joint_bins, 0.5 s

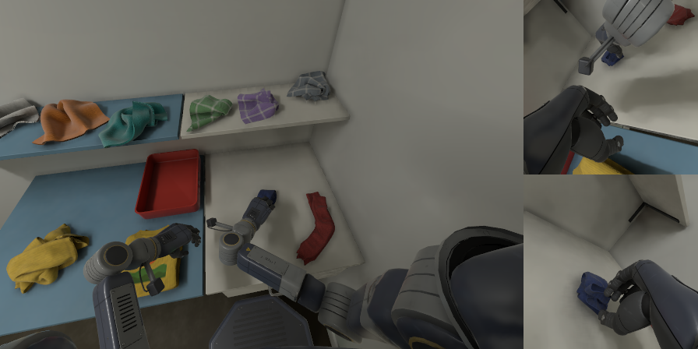R joints -37 9 -15 75 -64 -86 95, 463 -72 814, 38 -29 -88, 70 -53 48, 21, tips 15 29 125, 21 65 125, 4 65 125, -12 65 122, -28 67 109. L joints 10 -13 10 114 41 -84 -67, 349 172 852, 6 -7 -100, -64 76 -9, 23, tips 15 -28 124, 21 -66 125, 4 -66 125, -12 -66 121, -28 -68 109. Torso joints 636. Base. Head -10 52. Camera 111 -17 1490, 60 -10 -79, -17 -98 0

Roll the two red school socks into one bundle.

133 118 130 161 139 134 98 56 128 128 128 128 128 128 128 128 128 128 128 128 128 128 128 128 128 128 128 128 128 128 63 128 128 128 128 128 128 128 128 128 128 128 128 128 128 128 128 128 128 128 128 128
